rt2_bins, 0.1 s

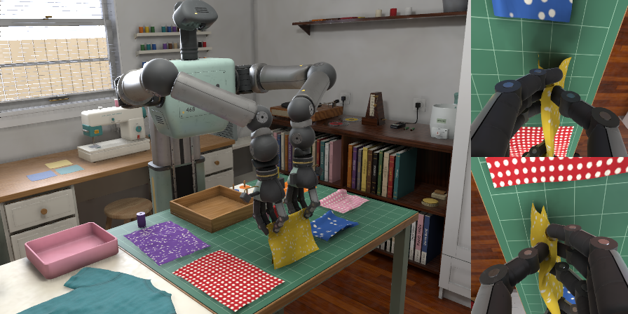R 606 -71 106, 8 6 -99, -99 -10 -9, 0, tips 0 -9 143, 23 6 145, 0 9 146, -23 -4 145. L 592 62 106, 10 -5 -99, 99 12 9, 0, tips 0 8 142, 23 5 144, 0 -9 146, -23 -13 145. Base. Camera 1460 -779 624, -79 55 -27, 57 82 -4

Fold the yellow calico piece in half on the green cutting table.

0 132 129 133 128 124 130 255 128 128 128 128 128 128 128 128 128 128 128 128 132 128 134 128 124 128 255 128 128 128 128 128 128 128 128 128 128 128 128 128 128 128
